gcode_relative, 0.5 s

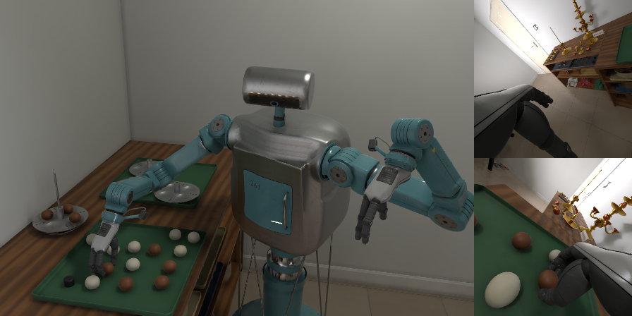R 613 -252 27, 0 0 -100, 97 26 0, 36, tips 15 21 124, 21 72 125, 4 71 125. L 358 440 345, 0 0 -100, -100 0 0, 96, tips 15 12 123, 21 -106 124, 4 -106 125. Base. Camera 1192 737 841, -71 -59 -38, -65 76 2

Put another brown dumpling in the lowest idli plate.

T1 G91 G1 X-0.7 Y-19.2 Z46.7 A0.0 B0.0 C-3.5 S19.3
T1 M100 (thumb) 0.0 0.0 0.1
T1 M100 (index) -0.1 -3.2 -0.8
T1 M100 (middle) -0.1 -3.3 -0.5
